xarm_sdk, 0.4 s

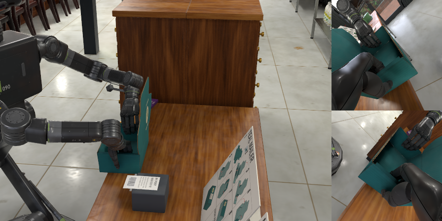R 510 69 37, 7 4 -100, -51 86 0, 3, tips 16 40 122, 20 59 125, 4 59 124, -12 58 121, -27 58 109. L 396 281 51, 13 -12 -98, -42 89 -17, 4, tips 15 -36 123, 18 -55 124, 4 -55 124, -12 -57 120, -27 -58 109. Base. Camera 1416 -1020 929, -48 76 -43, 84 53 0
right.set_servo_cartesian([509.8, 68.8, 36.9, 179.9, 4.8, -149.7])
right.set_gripper_position(29)
right.move_thumb(16.2, 40.2, 122.0)
right.move_index(20.4, 58.6, 124.9)
right.move_middle(4.5, 58.5, 123.7)
right.move_ring(-12.1, 57.8, 120.6)
right.move_little(-27.3, 57.9, 108.7)
left.set_servo_cartesian([395.7, 281.4, 51.1, -170.4, 3.5, -154.4])
left.set_gripper_position(33)
left.move_thumb(14.6, -36.1, 122.7)
left.move_index(18.5, -54.6, 124.1)
left.move_middle(4.4, -55.0, 123.6)
left.move_ring(-12.4, -57.0, 119.7)
left.move_little(-27.4, -57.6, 108.6)
base.move(0.0, 0.0, 0.0)

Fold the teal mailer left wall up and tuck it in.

right.set_servo_cartesian([508.6, 68.5, 25.1, 180.2, 4.4, -149.7])
right.set_gripper_position(1)
right.move_thumb(19.6, 67.7, 108.2)
right.move_index(19.8, 42.0, 118.4)
right.move_middle(4.6, 53.2, 121.9)
right.move_ring(-11.9, 55.4, 119.8)
right.move_little(-27.2, 57.7, 108.6)
left.set_servo_cartesian([396.8, 281.1, 40.5, -179.3, 2.6, -154.1])
left.set_gripper_position(3)
left.move_thumb(18.2, -60.7, 111.8)
left.move_index(19.5, -37.7, 116.1)
left.move_middle(4.4, -47.0, 118.6)
left.move_ring(-11.8, -56.8, 120.1)
left.move_little(-28.4, -57.5, 108.5)
